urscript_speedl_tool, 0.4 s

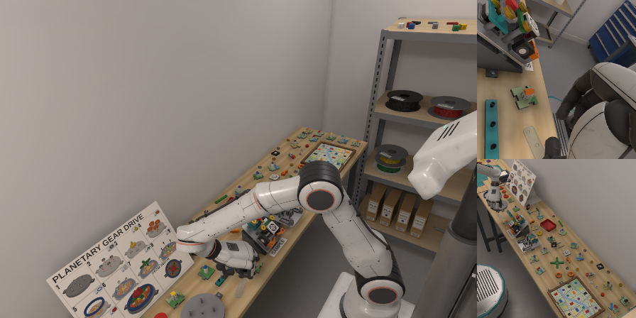R -69 923 693, 1 100 1, 96 -1 30, 17, tips 24 39 155, 24 93 156, 8 62 105, -14 57 94, -30 55 85. Base. Camera 1004, -4 54 84, 100 8 0

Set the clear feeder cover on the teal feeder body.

speedl(in_tool([-0.005, -0.045, 0.049, -0.01, 0.00, 1.19]), a=5)
rq_move(223)
set_thumb([0.000, 0.000, 0.000])
set_index([0.000, 0.000, 0.000])
set_middle([0.000, 0.000, 0.000])
set_ring([0.000, 0.000, 0.000])
set_little([0.000, 0.000, 0.000])
set_base([0.000, 0.000, 0.000])
